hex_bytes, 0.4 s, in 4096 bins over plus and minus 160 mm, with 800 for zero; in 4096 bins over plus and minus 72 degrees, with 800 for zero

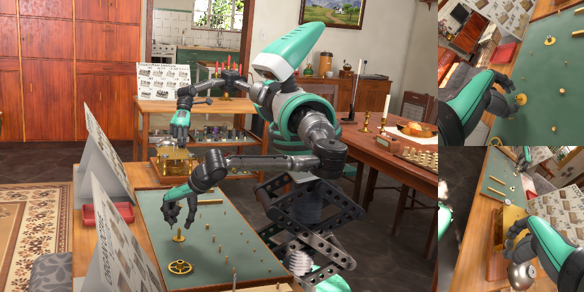R -111 482 1687, 0 100 0, -11 0 -99, 31, tips 14 24 124, 24 69 125, 7 70 126, -10 40 65, -22 39 59. L -68 532 1074, 0 100 0, 88 0 -47, 30, tips 15 -24 124, 24 -69 125, 6 -69 125, -10 -40 66, -22 -39 60. Base. Camera 595, 2 27 96, 100 -8 0

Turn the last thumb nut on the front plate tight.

7F27EF808800800800C848058428007FF7BD8007F27AD7FE80A80280C800800800800800800800800800B02800800800800800800800800800800800800800800800800800800
